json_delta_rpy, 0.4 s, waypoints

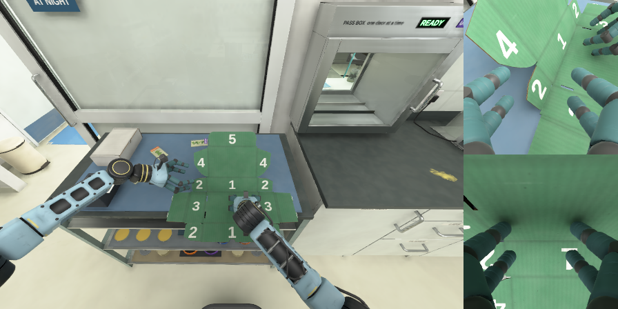R 481 -50 914, 65 -2 -76, 1 100 -1, 61, tips 19 -39 131, 19 39 130, -19 38 131, -19 -38 131. L 537 177 1003, 34 -76 -55, -92 -38 -5, 64, tips 18 40 131, 19 -40 131, -19 -40 131, -19 40 131. Base. Head 0 45. Camera 127 1 1529, 71 0 -70, 0 -100 0

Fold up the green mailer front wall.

{"right": {"position": {"x": 10.4, "y": 1.1, "z": -23.3}, "rotation": {"roll": -2.2, "pitch": 30.7, "yaw": -0.9}, "grip": 0.68, "thumb": {"thumb_x": 0.3, "thumb_y": -1.1, "thumb_z": 0.1}, "index": {"index_x": 0.0, "index_y": 13.0, "index_z": 0.6}, "middle": {"middle_x": 0.0, "middle_y": 1.0, "middle_z": 0.0}, "ring": {"ring_x": 0.0, "ring_y": 0.3, "ring_z": 0.0}}, "left": {"position": {"x": -46.0, "y": 23.7, "z": -4.7}, "rotation": {"roll": 32.3, "pitch": -10.9, "yaw": -36.2}, "grip": 0.60, "thumb": {"thumb_x": 0.0, "thumb_y": 2.1, "thumb_z": 0.0}, "index": {"index_x": 0.0, "index_y": -1.1, "index_z": 0.0}, "middle": {"middle_x": 0.0, "middle_y": -1.5, "middle_z": 0.0}, "ring": {"ring_x": 0.0, "ring_y": 2.1, "ring_z": 0.0}}, "base": {"forward": 0.3, "left": 0.1, "turn_left": 0.0}, "head": {"pan": 0.0, "tilt": -0.1}}
